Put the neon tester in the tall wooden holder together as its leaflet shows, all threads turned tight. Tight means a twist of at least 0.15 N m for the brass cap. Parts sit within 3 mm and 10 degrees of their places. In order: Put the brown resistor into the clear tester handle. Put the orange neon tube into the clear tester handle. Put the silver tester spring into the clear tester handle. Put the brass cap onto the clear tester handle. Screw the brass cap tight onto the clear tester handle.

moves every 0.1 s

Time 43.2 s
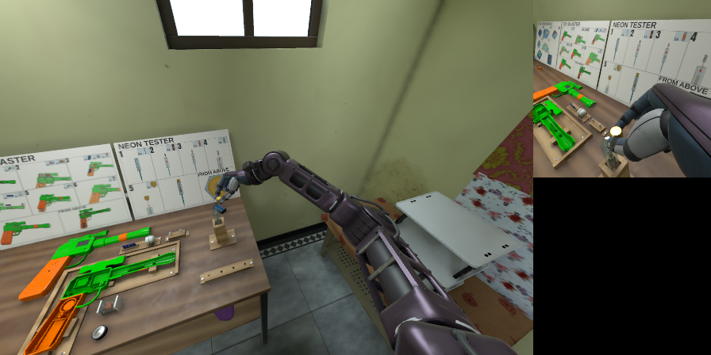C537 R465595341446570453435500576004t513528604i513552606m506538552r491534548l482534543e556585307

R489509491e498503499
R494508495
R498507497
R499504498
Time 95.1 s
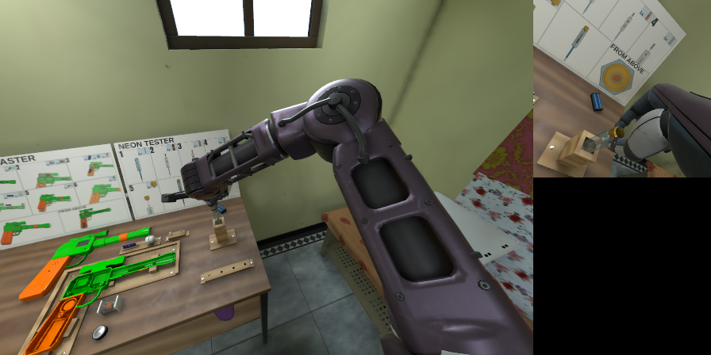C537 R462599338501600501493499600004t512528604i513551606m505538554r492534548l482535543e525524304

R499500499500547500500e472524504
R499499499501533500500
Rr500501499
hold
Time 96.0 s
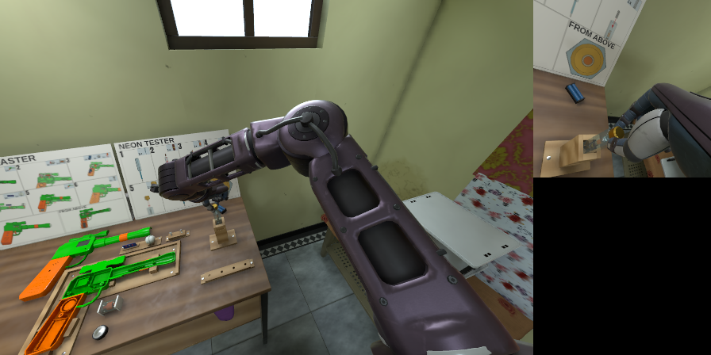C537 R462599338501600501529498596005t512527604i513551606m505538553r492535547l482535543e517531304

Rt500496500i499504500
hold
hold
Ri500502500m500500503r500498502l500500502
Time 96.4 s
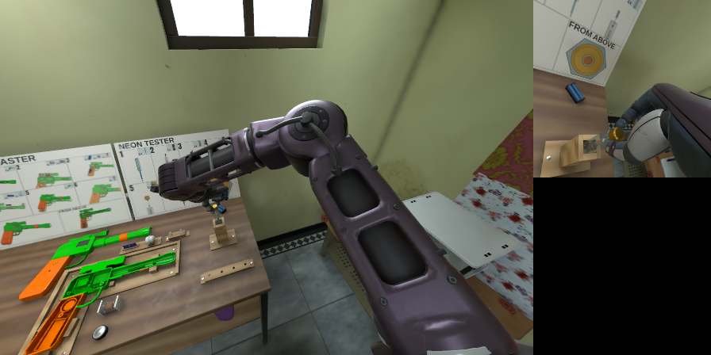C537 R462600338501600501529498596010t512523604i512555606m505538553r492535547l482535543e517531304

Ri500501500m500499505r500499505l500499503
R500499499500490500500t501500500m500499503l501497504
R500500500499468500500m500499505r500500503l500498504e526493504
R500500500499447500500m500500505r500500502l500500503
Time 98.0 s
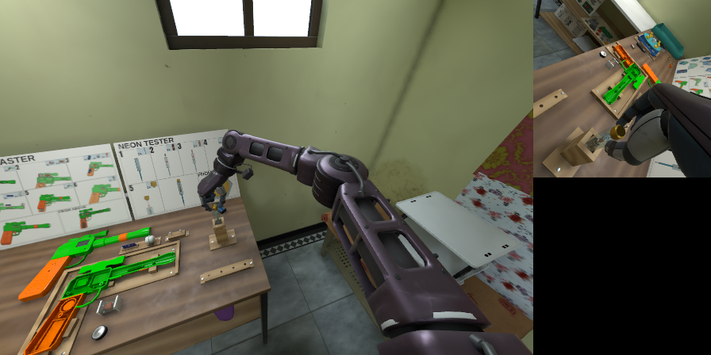C537 R462599338501600500416501446010t513523604i513556606m505537562r492534555l482533550e534556313

R498498498500476501500
hold
hold
R500499499501500499500
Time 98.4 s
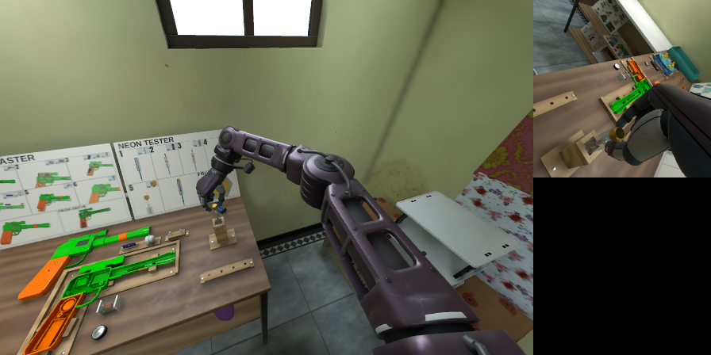C537 R462599338500600500423500437010t513523604i513556606m505537562r492534555l482533550e528555312

Rt500504500i501493499
Re499494500
R500500500500507499500t500504500
R501500500500523499500t500501500i500499500
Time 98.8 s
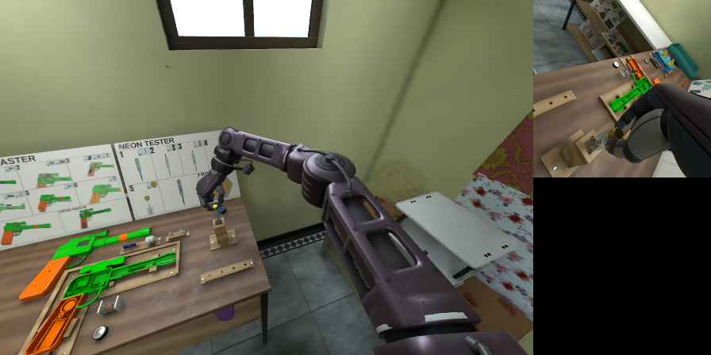C537 R462600338501600501419501441006t513525605i513551605m505537562r492534555l482533550e528554312

R501500500501539500500t501507498i501493498m500500499r500500499e539485502
R501499499501546501500t502513496i502487496m500500497r500500497l501500498
R501499499501549501500t502515495i502484494e532467495
R500499499501549501500m500500497
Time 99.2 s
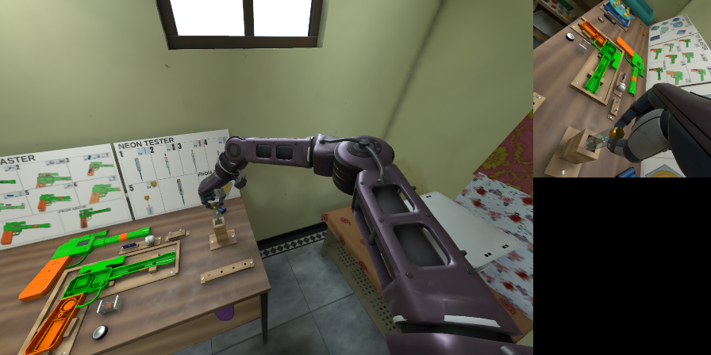C537 R462599338502600501400502496003t512528604i513551605m505537560r492534553l482533548e542546312

R500499499501548501500t503515495i503484494m500500497r500500498l500500498
R499499498501546501500r500500498e482438480
R499499498501543501500m500500497r500500498l500500498
R500499498501540500500r499500498l500501498
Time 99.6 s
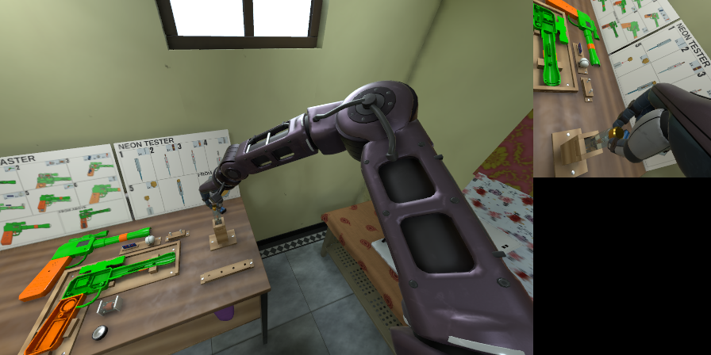C537 R462600338501600501415500552003t511528604i516550605m505537556r492534551l482533546e537525305

R500499499501538500500e456459471
R500499499501538500500t505515495m500500498r500500498l500501498e474484485
R499499499501543501500e488504500
R499499499501547501500e492516508
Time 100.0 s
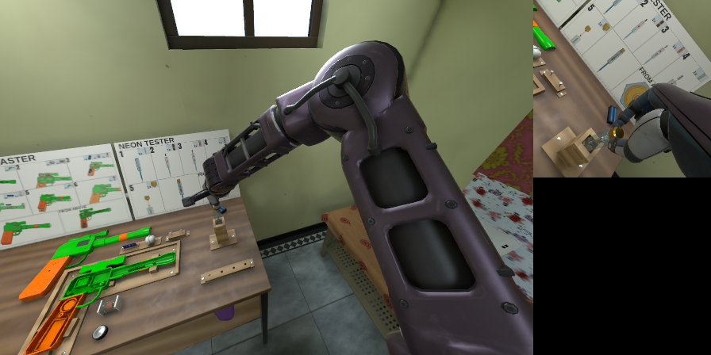C537 R462599338501600500452500588003t511528604i516550605m505537554r492534549l482534544e526516299

R498499499501549500500t506515495m500501498r500501499l500501499e489524513
R498499499501549500500e484529513
R498499499501549500500e479531511
R499500499501543500500e480531509
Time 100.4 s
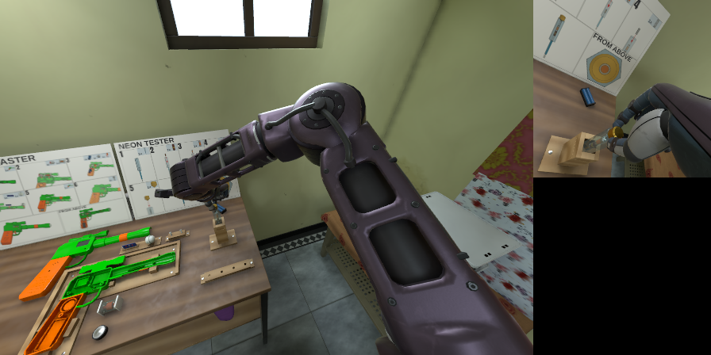C537 R462599338500600501513499599004t512527604i516550605m505538552r492535548l482535543e520525303

R500499499500526499500r499501499
R500500499500511499500
Rt506516495
hold
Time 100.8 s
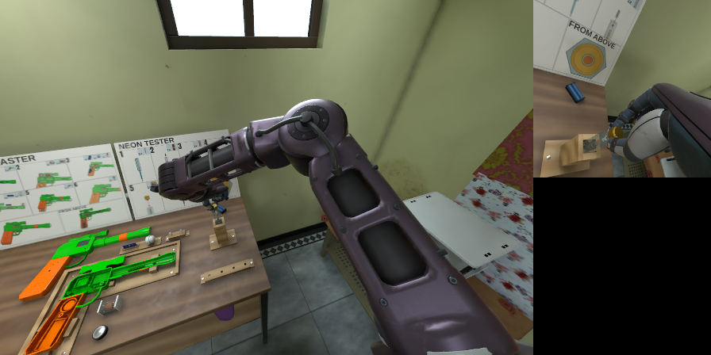C537 R462599338501600501529499596004t512527604i516550605m505538552r491536547l482535543e517530304

Rt506513495i500485494
Rt502506498i499494498
Rt500499500i500501500
Rt500498500i501503500
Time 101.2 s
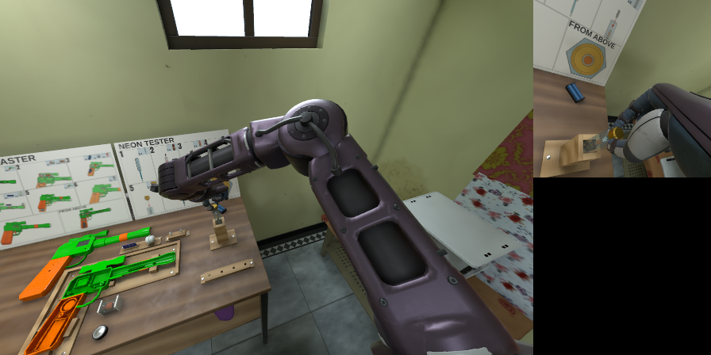C537 R462599338501600501529499596006t512526604i516551606m505538552r491536547l482535543e517530304

Rt501497500i501503500
hold
R500499499500498500500
R500499499500481500500i498502500m500499504r500498502l500500502e521506508
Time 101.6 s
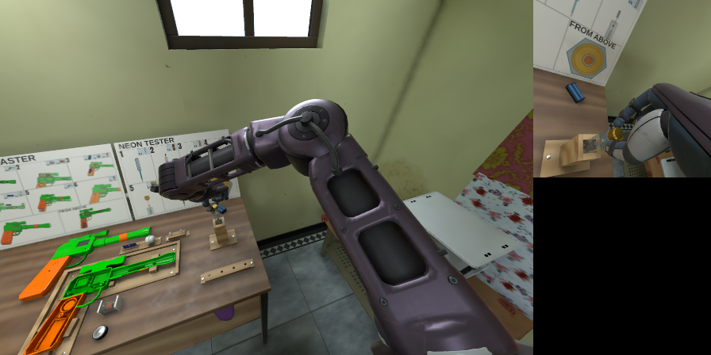C537 R462599338501600501527499596009t513523604i516554605m505538553r491536547l482535543e517530304

R500499499499458500500m500500505r500498505l501498504
R500500499499441500500i497501500m500500506r501498505l501497504
R501500499499436500500i498501500m500500505l501498504e552506509
R500500498499438500500m500499504r500500502l500500502
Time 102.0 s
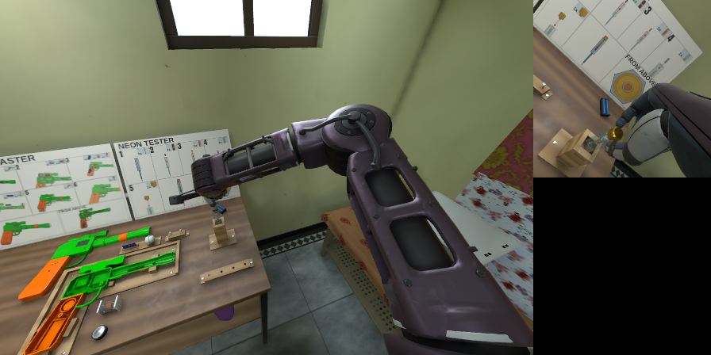C537 R462599338502600501456500590010t513523604i513555605m505537560r492533552l482533548e533533308

R500500498499443500500m500499503r500500502l500500502
R499499499499447500500m500500502
R499499500499450500500r500500502
R499499500499451501500l500500501e512528506
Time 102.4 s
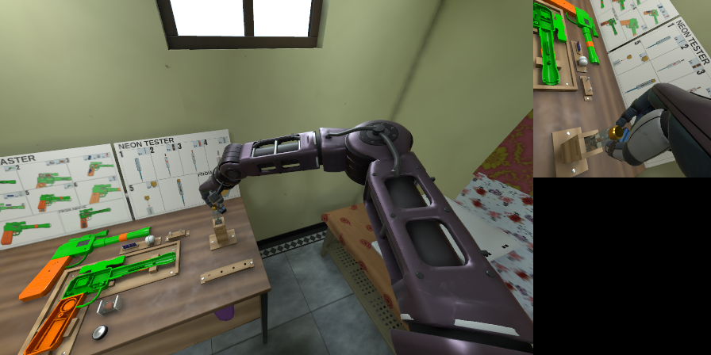C537 R462599338502600501409502541010t513523604i513556606m505537562r492533555l482533549e544539311

R499500499499450501500
R499499500500446500500
R499500499500443500500
R498500499499439500500e453523502
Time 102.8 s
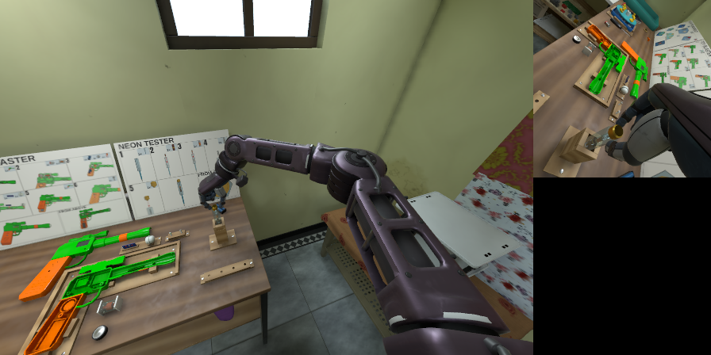C537 R462599338502600501404502473010t513523604i513556606m505537562r492533555l482533550e541553313

R498500497499445500500e447506498
R498499497500465500500
hold
hold
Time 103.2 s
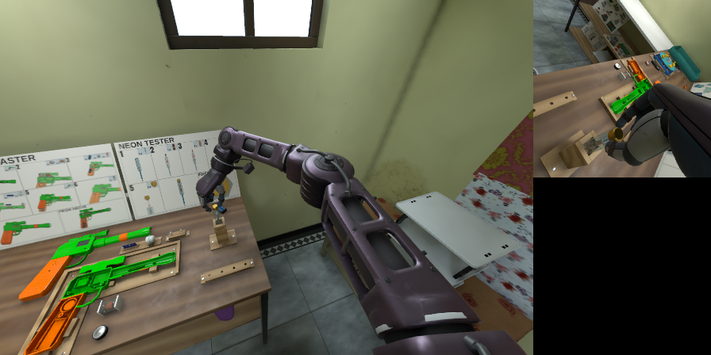C537 R462599338501600501423501436010t513523604i513556606m505537562r492533555l482533550e528555312

hold
R499500500500500500500t500502501i500496500
R499500500499503500500t500504500i500495500
R500500500500517500500t500504500i500494500
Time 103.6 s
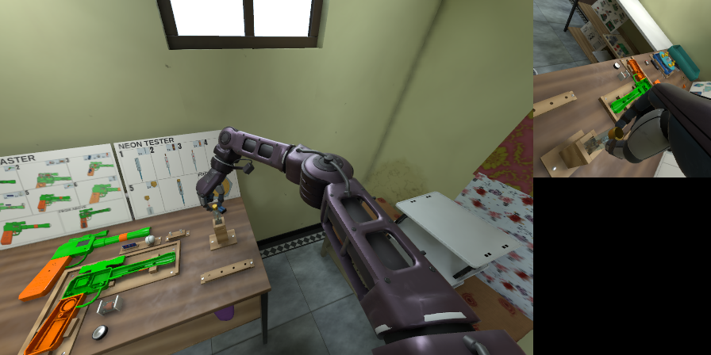C537 R462599338501600500421501438007t513525605i513553606m505537562r492533555l482533550e528555312

R501500500500534500500t500505500i500494500e536488503
R502499499501544501500t500503499i500496499
R501499498501547501500t502509497i502490496m500500498r500501499l500500499
R500500499501547501500t503515495i503484493m500500497r500500497l501500498e525466494
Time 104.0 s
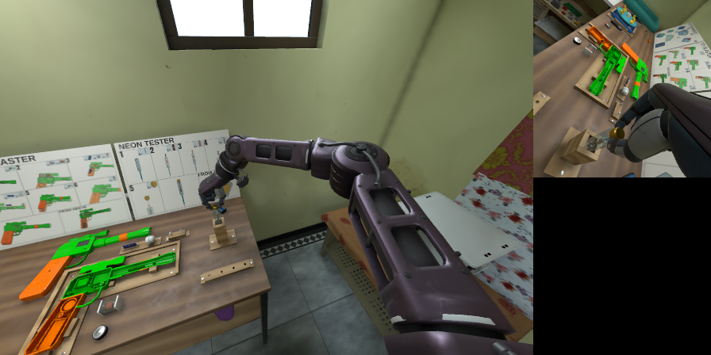C537 R462600338501600501401501489004t511527604i513551606m505537561r492534555l482533549e541549313

R500500499500548501500t503515495i503483493
R500499499500546501500t504516495m500500497r500500498l501500498
R500499499501544500500r500500498l501500498
R500499500501542500500t508516495m500500497r500500498e468445477
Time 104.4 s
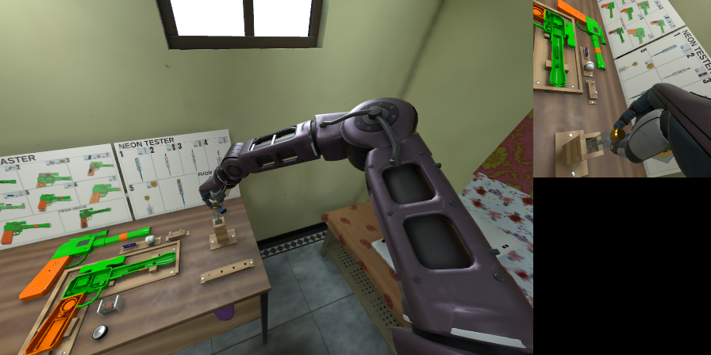C537 R462599338501600500411501546003t508528604i514550605m505537558r492534552l483533547e541531308

R501499500501540500500t509514496i501487495r500500498l500500498e472463482
R501499499500540500500t510515495i501486495m500500497r500500498l500500498e484489494
R501499500500543500500t512516495i502485494r500500498e491509504
R501499501501547500500i502485494m500500498r500501498l500501498e491521510
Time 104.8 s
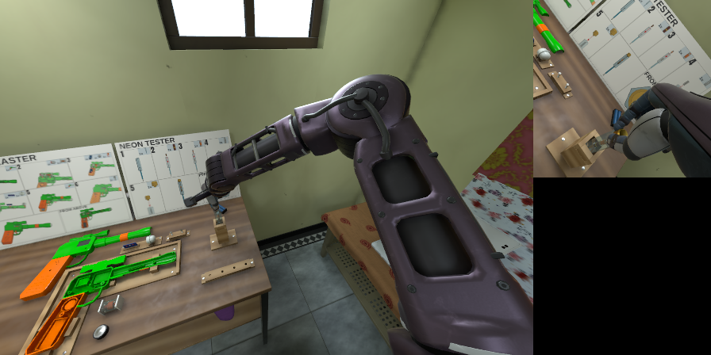C537 R462600338501600499447501585000t517533603i515549605m505537555r492533549l482533545e534523305

R502499503501548500500t502511496m500501498e486527511
R503499502501542500500t496507497e483523508
R504499500501526500500r499501499l500501499
Rt496505498i501488495
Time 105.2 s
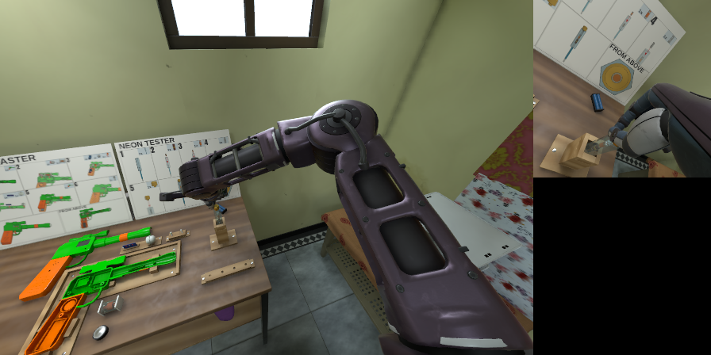C537 R461599338500600501489499599000t518537601i515545604m505538553r492535548l482534543e528531307

hold
R505500499499501499500r500501499
Rt497507497
hold
Rr500501500l500501500
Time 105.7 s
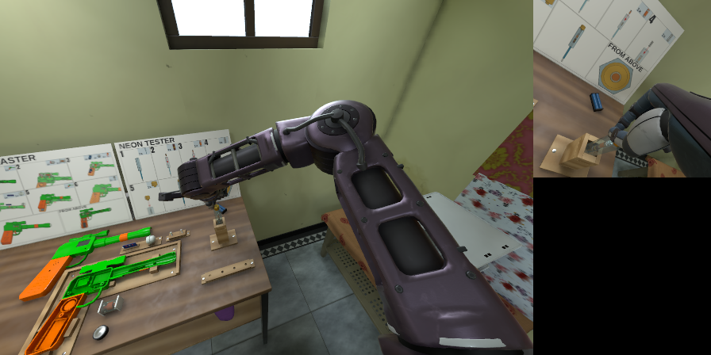C537 R461600338500600501490499599000t518537601i514544604m506538553r492536547l482535543e528531307

Rt496503499i501492497m500499501r500500501l500500501
Rt496493502i500503500m500499503r500498503
Rt495485503i499511501m500498506r500499505l501498504
Rt495484503i499513501m500499507r500499507l501498506
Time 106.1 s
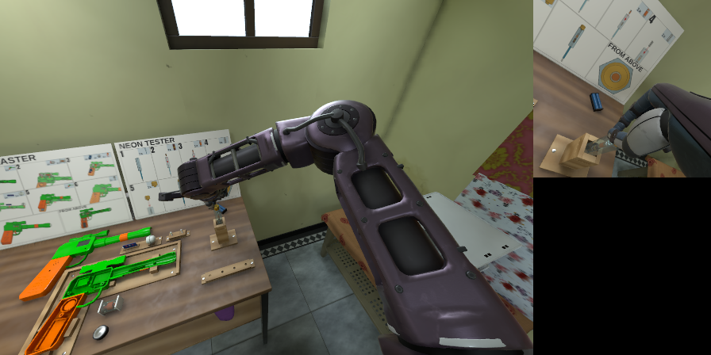C537 R461599338500600501490499599000t518535602i514548604m506537556r492534550l482534544e528531307

Rt493484502i498512501
Rt490483503i499505501m500501504
Rt489481502i500501500m500500502l500500501
Rt487480502i500499500m500500501
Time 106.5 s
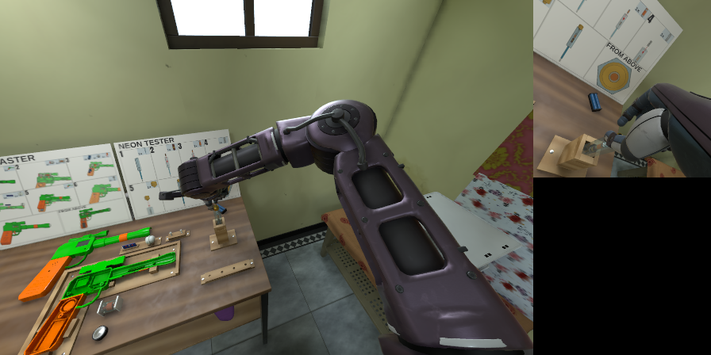C537 R462599338501600501490499600009t517526604i512559605m506536562r492534555l482533550e528531307

R502500497t488484501
Rt500501500
Rt504507500
Rt505509500
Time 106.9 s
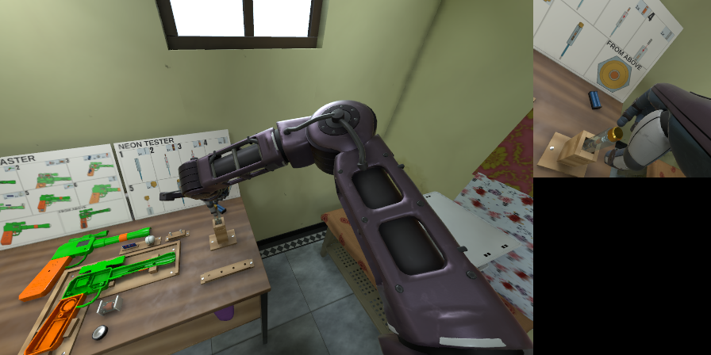C537 R462600338501600500490500600018t510516604i512558605m506536562r492534555l482533550e527531307

Rt503505500
hold
R500500499500499501500t501502500i500498500
R502500500498492511500t501504499i501496499
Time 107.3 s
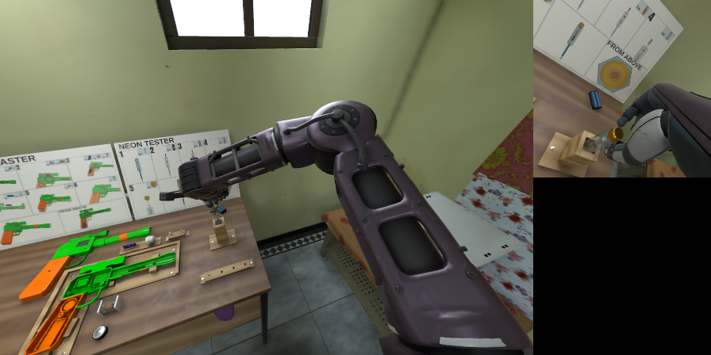C537 R462600338500600500490500599013t512521605i513558605m506536562r492534555l482533550e528531307

R504500500495483524500t500502500i500498500
R506501501492477533500t500505499i500496499
R506502501489475535500t500499501i500501501
R504502501487476532500t500499500e551533501
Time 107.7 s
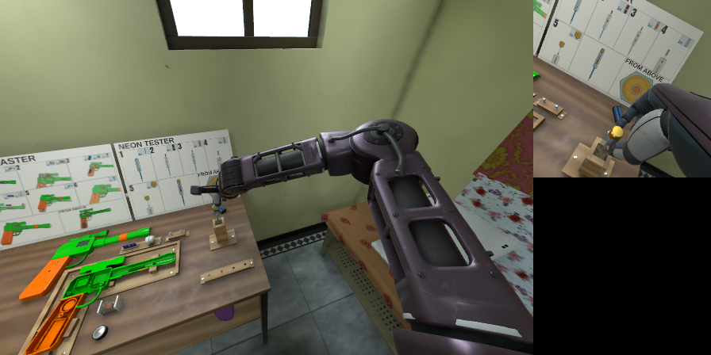C537 R462600338467594486464501593008t513525604i513554605m506536562r492534555l482533550e549541310

R502501502487479527500e535529499
R500501503487482524500t500499500
R499501504486482524500
R500502505483481524500e507583497
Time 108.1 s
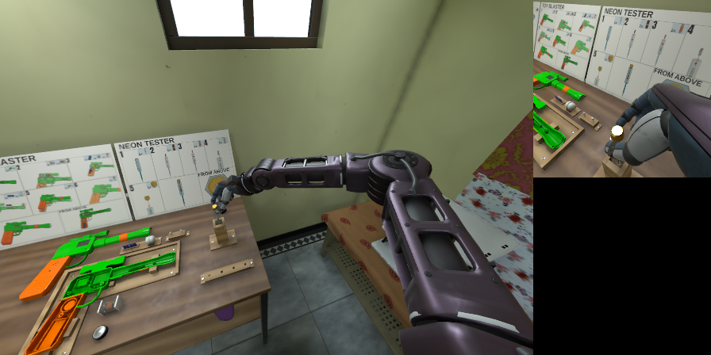C537 R462600339447575460441501581011t513523604i513556606m506536562r492534555l482533550e559556311

R501503504480479524500
R500504503476477524500
R499503501477478522500
R498502499485486515500
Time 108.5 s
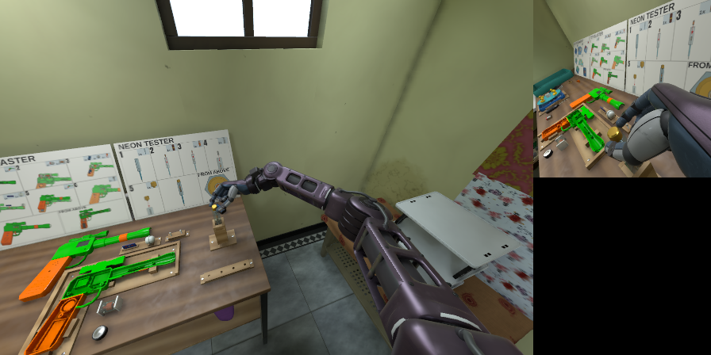C537 R462601339445541428421501561011t513522604i513556606m506536562r492534555l482533550e551582309

hold
hold
hold
R499500499500500500500
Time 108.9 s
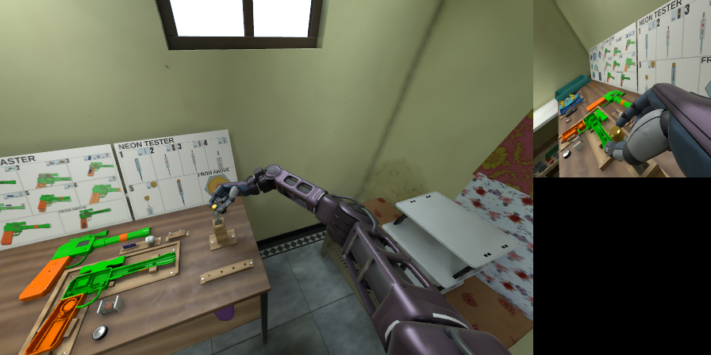C537 R462600339446534423418500557011t513522604i513556606m506536562r492534555l482533550e547584309

hold
Rt500505500i500494500
R499499499
R498499499t500505500i500493500
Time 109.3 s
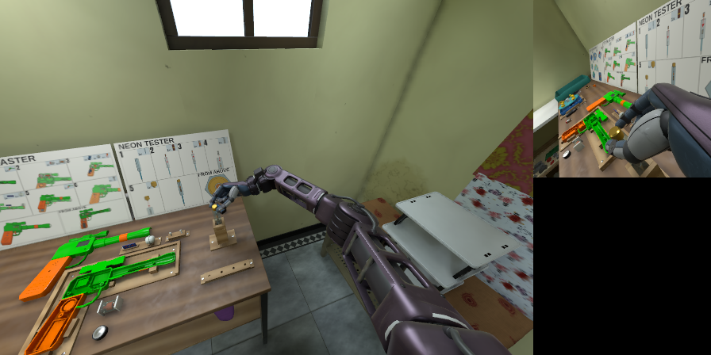C537 R462601339446534423418500557006t513525605i513553606m506536562r492534555l482533550e547584309

Ri500495500
R499499499500505499500t501512496i502486495
R501500498500519499500t503527487i505472485m500500498r500500498l500500498
R503501496500532499500t506539477i509463474m500500497
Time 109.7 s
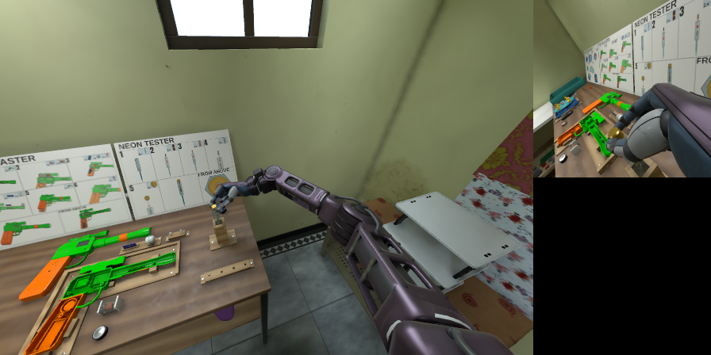C537 R462601339440535428423501564004t513526604i513549605m506536562r492534555l482533549e552585308

R504500495500538500500t506539477i508465476r500500498l501500498
R502499495500533500500t506539477i508464475m500500497r500500498l501501498
R500499496500525501500m500500497r500500498
R499499497500519501500t507536479i508462474r500500498l500500498
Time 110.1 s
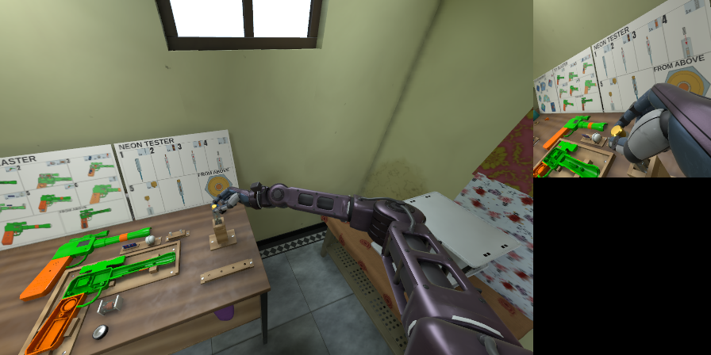C537 R462601338416535459456501590001t511529603i513550606m506536558r492534552l483534547e567576306

R500498498500518501500m500500497r500500498l500500498e491432512
R501498499501519500500t507532482i508465477r500500498
R503500500501520499500t506526486i506472482m500500497r500500498l500500498
R506499501501519499500t505527484i506473482r500501498l500501498
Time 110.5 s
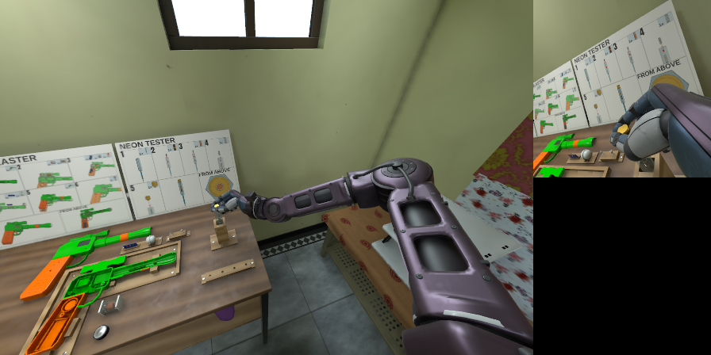C537 R462601338408534479478500598000t513534602i514544603m506536555r492534550l482533545e563554310

R507500501501514499500t506530481i507470479m500501498r500501498
hold
R507500502500503500500i507470478r500501499l500501499
R507499502
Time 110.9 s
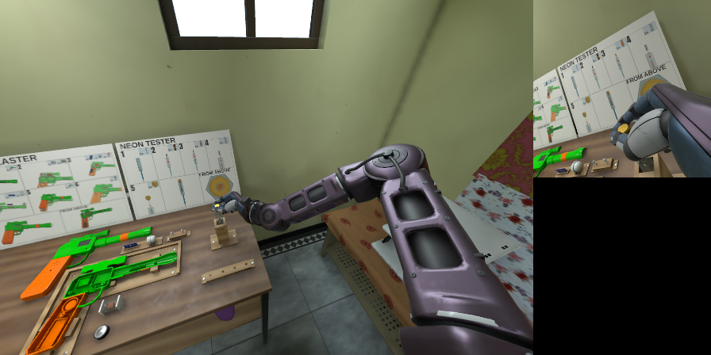C537 R462601338407535490490500599000t513534602i514544603m506537553r492535548l482535543e559550311

hold
Rt503521490i504479488
Rt501505498i501494498
Rt500499500i500501500
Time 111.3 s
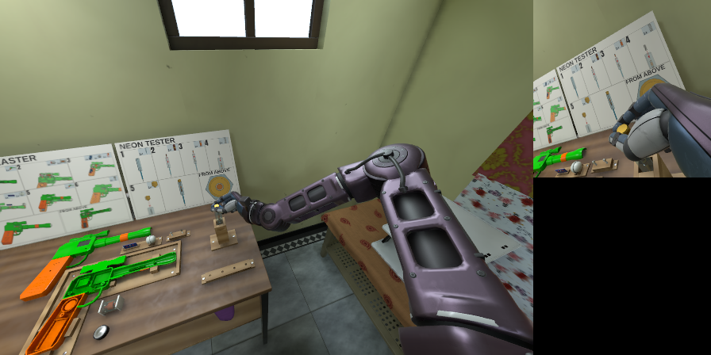C537 R462601338407534490490500599000t513532603i515546604m506537553r492536547l482535542e559550311

Rt500497500i499502500
Rt499495500i499505500m500500501r500499501l500499501
Rt499493500i499507500m500500503r500498503
Rt499493501i499508500m500499503r500499505l500499503
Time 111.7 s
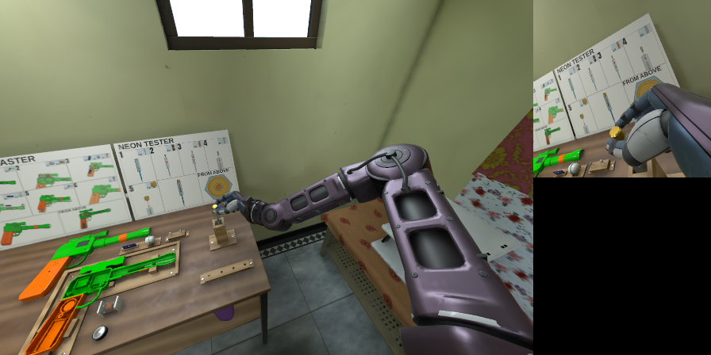C537 R463601338406534491491500600008t513524603i513553605m506537555r492534549l482534543e559550310

Rt499494501i499507500m500499506r500499505l501498504
Rt500498501i500503500r500500503l501499505
Rm499500505r500500502
Rm499500503r500500502
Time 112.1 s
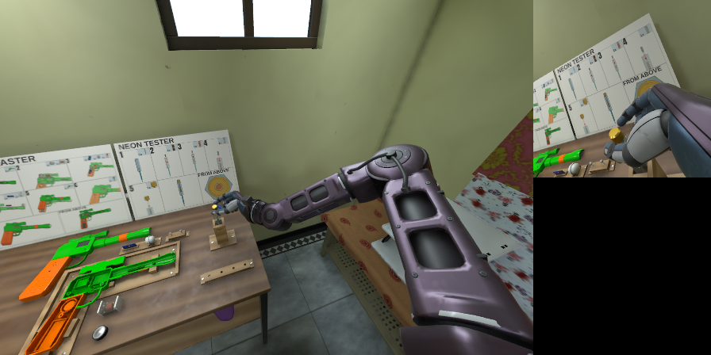C537 R462600339406534491491500600014t513521604i513558605m505536561r492534554l482533548e559550310

Rl500500502
hold
Rr500500501
Rm500501501
R499500499500498500500t500501500i500501500
R499499500500492500500t501510497i501492498m500500499r500500499l500500499
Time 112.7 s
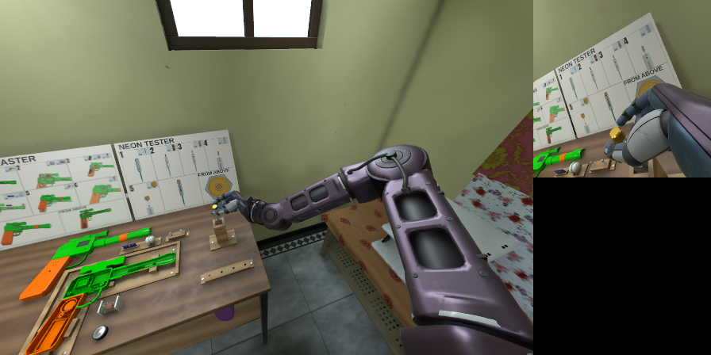C537 R462601338407534489489500599013t513522604i513559605m505537562r492534555l482533550e559550310

R499499501500485500500t500501500i500499500m501500500r499500500l500499500
R499499501500481500500t501512497i501489498m500500499r500500499l500500499
R499500501500480500500t502521492i502480493m500500498r500500498l500500498
R499500501501482500500t503527488i504475489m500500497l501500498
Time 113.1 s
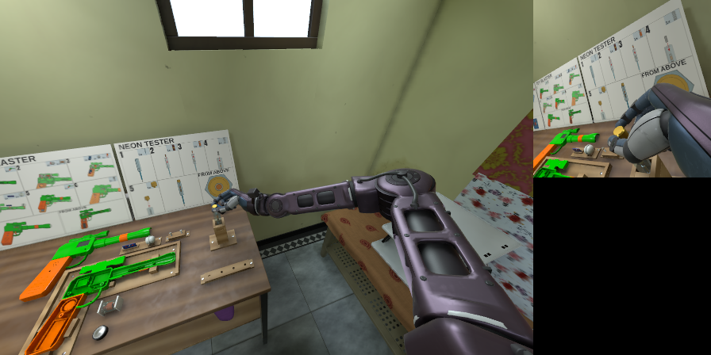C537 R461600338412534467465500594001t513530603i513551604m505536560r492534554l482533548e566561309

R501501504501483499500t502516494i503486494r500500498l501501498e508573486
R502501504500484499500t501508498i502493498m500500497r500500498l501501498
R500501503500483500500t499502500i500500501r500500498
R499500503500483501500t498501500i499502501m500500497r500500498l500500498
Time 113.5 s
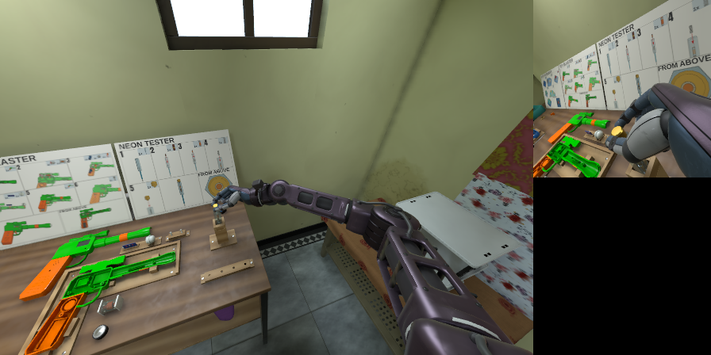C537 R462600339421535449446501584004t515527604i514551604m505536557r492534551l483534546e566583305

R498500503500478501500t498500500i499503501r500500498
R496500504500470501500i499503500m500501500r500501499
R495498503500468501500t499500500m500500502r500501501l500500501
R495497500500479501500t499500500m500500503l500500502
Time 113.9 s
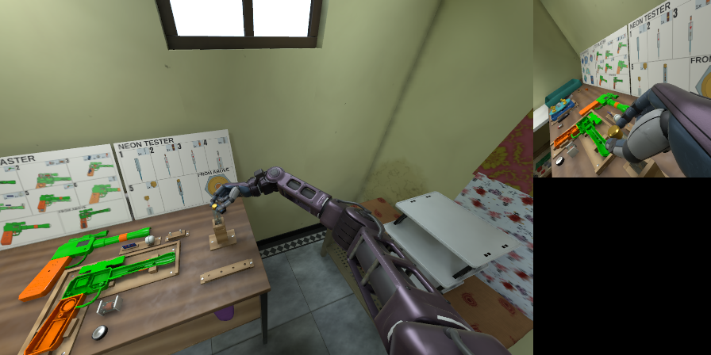C537 R462601340444534425420501560007t513526604i513555605m505537557r492534551l482533546e551587307

Rt499496500i500502500m500500505r500500504l500499504
Rr500499504
Rt500497500m500499503l500500503
Rm500500502
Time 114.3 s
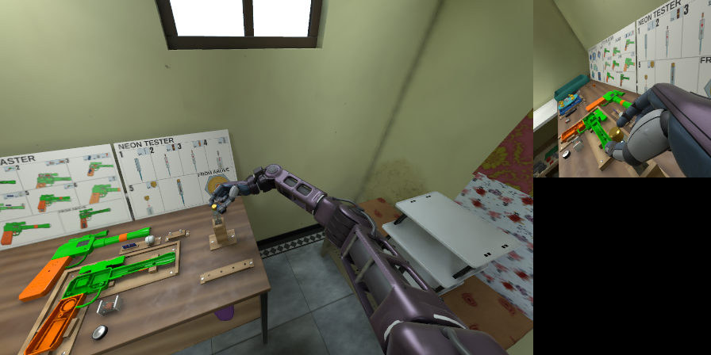C537 R462600339446534423418500557011t512522604i513556605m506536562r492534555l482533550e546586308

hold
hold
R498499498
hold
